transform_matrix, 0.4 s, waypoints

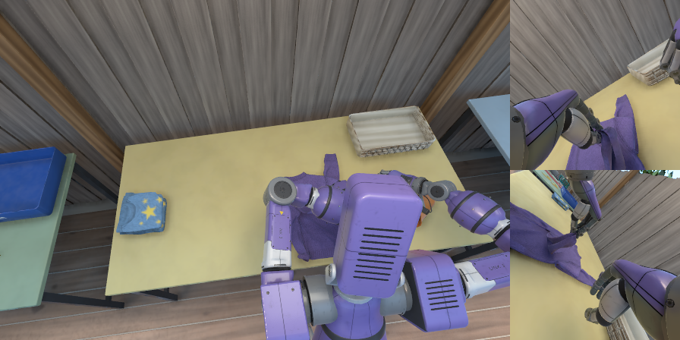R 476 -312 904, 35 5 -93, 55 79 26, 25, tips 15 27 124, 21 67 125, 4 67 125, -13 68 121. L 458 -112 920, 29 5 -96, -94 -16 -29, 0, tips 12 -37 125, 22 -49 125, 3 -49 127, -12 -47 121. Base. Camera 37 216 1943, 49 0 -87, -11 -99 -6
right matrix: -0.753 0.554 0.354 0.476 0.608 0.792 0.054 -0.312 -0.250 0.256 -0.934 0.904; gripper: 0.025; thumb: 0.015 0.027 0.124; index: 0.021 0.067 0.125; middle: 0.004 0.067 0.125; ring: -0.013 0.068 0.121
left matrix: 0.167 -0.944 0.285 0.458 -0.986 -0.159 0.052 -0.112 -0.004 -0.290 -0.957 0.920; gripper: 0.000; thumb: 0.012 -0.037 0.125; index: 0.022 -0.049 0.125; middle: 0.003 -0.049 0.127; ring: -0.012 -0.047 0.121
base: 0.000 0.000 0.000

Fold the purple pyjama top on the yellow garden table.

right matrix: -0.753 0.554 0.355 0.476 0.608 0.792 0.055 -0.312 -0.251 0.257 -0.933 0.904; middle: 0.005 0.068 0.126
left matrix: 0.215 -0.951 0.223 0.456 -0.977 -0.209 0.050 -0.136 -0.001 -0.228 -0.974 0.871; thumb: 0.017 -0.055 0.119; index: 0.020 -0.038 0.120; middle: 0.004 -0.042 0.123; ring: -0.012 -0.046 0.121
